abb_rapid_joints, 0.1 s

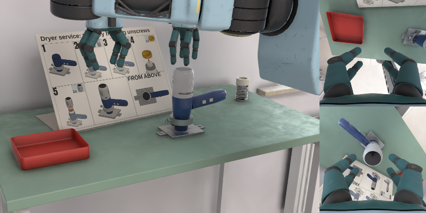R joints 110 4 -110 77 -65 77 120, 476 40 224, 0 0 -100, -60 80 0, 69, tips 19 -43 131, 19 42 131, -19 42 131, -19 -43 131. L joints 96 62 -89 102 -86 95 -49, 474 290 236, 0 0 -100, 0 -100 0, 49, tips 19 33 131, 19 -33 131, -19 -33 131, -19 33 131. Torso joints 765. Base. Camera -477 777 477, 78 -54 -32, -56 -83 3
T_ROB_R: MoveAbsJ [110.5,3.6,-110.4,76.8,-65.3,77.3,119.8], vmax, fine, tool0;
T_ROB_R: g_MoveTo 69.4;
T_ROB_R: Set_thumb [18.6,-43.1,131.2];
T_ROB_R: Set_index [18.6,42.5,130.9];
T_ROB_R: Set_middle [-18.6,42.5,130.9];
T_ROB_R: Set_ring [-18.6,-42.5,130.9];
T_ROB_L: MoveAbsJ [95.7,62.0,-89.2,102.5,-86.1,95.1,-49.3], vmax, fine, tool0;
T_ROB_L: g_MoveTo 49.1;
T_ROB_L: Set_thumb [18.6,32.7,131.1];
T_ROB_L: Set_index [18.6,-32.7,131.3];
T_ROB_L: Set_middle [-18.6,-32.7,131.3];
T_ROB_L: Set_ring [-18.6,32.9,131.1];
Set_torso [765.4];
Set_base [0.0,0.0,0.0];

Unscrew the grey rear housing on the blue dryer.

T_ROB_R: MoveAbsJ [108.1,3.3,-112.1,77.5,-67.2,74.4,120.6], vmax, fine, tool0;
T_ROB_R: g_MoveTo 69.9;
T_ROB_R: Set_thumb [18.6,-43.5,131.2];
T_ROB_R: Set_index [18.6,43.3,130.7];
T_ROB_R: Set_middle [-18.6,43.3,130.7];
T_ROB_R: Set_ring [-18.6,-43.3,130.7];
T_ROB_L: g_MoveTo 49.6;
T_ROB_L: Set_thumb [18.6,32.9,131.1];
T_ROB_L: Set_index [18.6,-33.2,131.8];
T_ROB_L: Set_middle [-18.6,-33.2,131.8];
T_ROB_L: Set_ring [-18.6,32.4,131.3];
Set_base [-0.1,0.0,0.0];
